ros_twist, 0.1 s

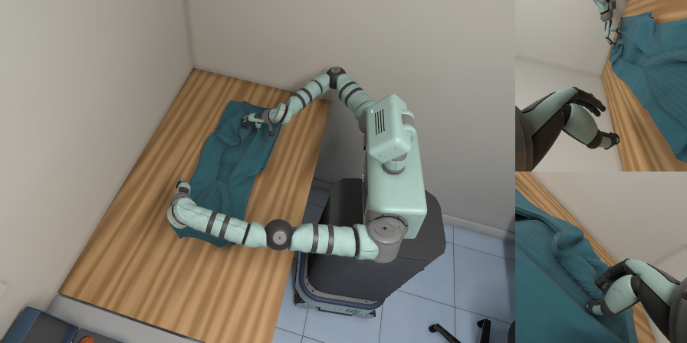R 574 -322 862, 23 -7 -97, 93 -27 23, 29, tips 13 18 104, 18 60 105, 4 60 105. L 757 124 981, 46 -19 -86, 2 98 -21, 44, tips 13 -11 105, 18 -67 105, 3 -68 106. Base. Camera 449 698 2061, 4 -55 -83, -99 -15 5

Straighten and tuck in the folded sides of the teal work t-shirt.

right_twist: {linear: {x: 0.000, y: 0.000, z: 0.000}, angular: {x: 0.01, y: -0.08, z: 0.00}}
right_gripper: {position: 0.029}
right_thumb: {thumb_x: 0.000, thumb_y: 0.000, thumb_z: 0.000}
right_index: {index_x: 0.000, index_y: 0.000, index_z: 0.000}
right_middle: {middle_x: 0.000, middle_y: 0.000, middle_z: 0.000}
left_twist: {linear: {x: 0.000, y: 0.000, z: 0.000}, angular: {x: 0.00, y: 0.00, z: 0.00}}
left_gripper: {position: 0.044}
left_thumb: {thumb_x: 0.000, thumb_y: 0.000, thumb_z: 0.000}
left_index: {index_x: 0.000, index_y: 0.000, index_z: 0.000}
left_middle: {middle_x: 0.000, middle_y: 0.000, middle_z: 0.000}
cmd_vel: {linear: {x: 0.000, y: 0.000}, angular: {z: 0.00}}
